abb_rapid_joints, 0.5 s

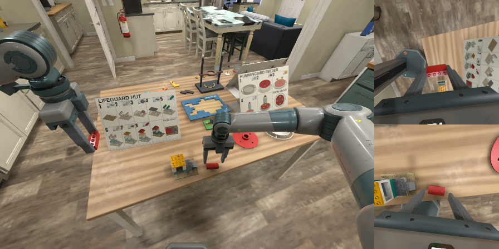R joints 78 33 -102 109 -106 75 -105, 534 -132 63, 0 0 -100, 7 -100 0, 78. L joints 104 63 -87 133 -75 97 -4, 431 303 348, 0 0 -100, 96 27 0, 63. Torso joints 764. Base. Head 0 45. Camera 137 1 712, 71 0 -71, 0 -100 0
T_ROB_R: MoveAbsJ [78.2,33.0,-102.4,108.8,-106.0,75.4,-104.9], vmax, fine, tool0;
T_ROB_R: g_MoveTo 77.8;
T_ROB_L: MoveAbsJ [104.5,63.0,-86.9,132.5,-74.5,97.1,-3.8], vmax, fine, tool0;
T_ROB_L: g_MoveTo 62.8;
Set_torso [764.2];
Set_base [0.0,0.0,0.0];
Set_head [0.1,44.8];

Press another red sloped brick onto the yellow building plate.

T_ROB_R: MoveAbsJ [75.0,32.0,-103.7,106.1,-109.1,73.1,-105.3], vmax, fine, tool0;
T_ROB_L: g_MoveTo 52.9;
Set_base [0.1,-0.1,0.0];
